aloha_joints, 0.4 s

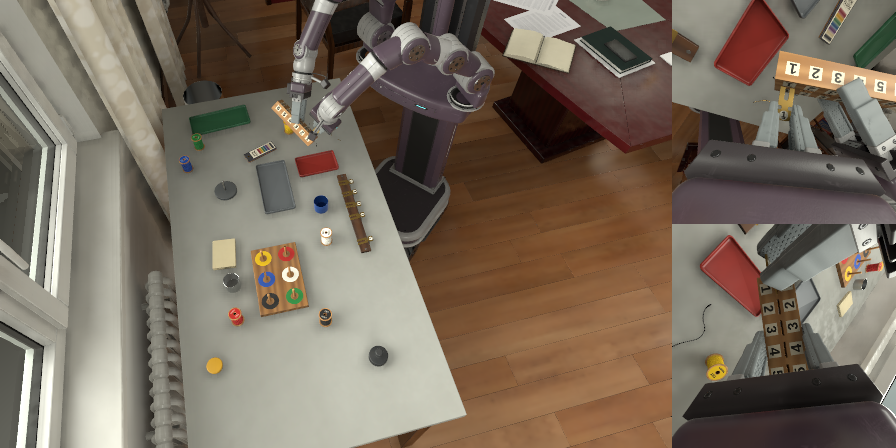R joints 23 -8 52 106 84 25 -31, 442 -251 188, 55 22 -81, 76 28 59, 49. L joints -32 47 1 81 -143 -55 3, 426 -168 186, -24 -44 -87, -4 -89 46, 19. Torso joints 714. Base. Camera 1318 541 1373, -43 -31 -85, -58 81 0
[-0.556, 0.828, 0.017, 1.408, -2.495, -0.964, 0.054, 0.20, 0.402, -0.138, 0.905, 1.845, 1.472, 0.430, -0.541, 0.53, 0.714, 0.000, 0.000, 0.000]

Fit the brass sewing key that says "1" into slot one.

[-0.555, 0.876, 0.010, 1.356, -2.498, -0.971, 0.061, 0.00, 0.403, -0.140, 0.905, 1.846, 1.473, 0.432, -0.542, 0.42, 0.715, 0.000, 0.000, 0.000]
